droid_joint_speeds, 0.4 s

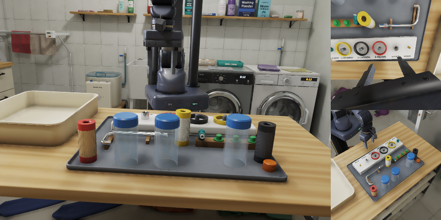R joints 18 33 68 0 79 -19, 532 -154 199, 0 0 -100, 1 -100 0, 64. Torso joints 513. Camera 1370 -334 318, -93 22 -28, 22 98 3

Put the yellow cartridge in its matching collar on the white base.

[-0.24, 0.60, -0.87, 0.01, 0.27, 0.22, 0.46, 0.000]
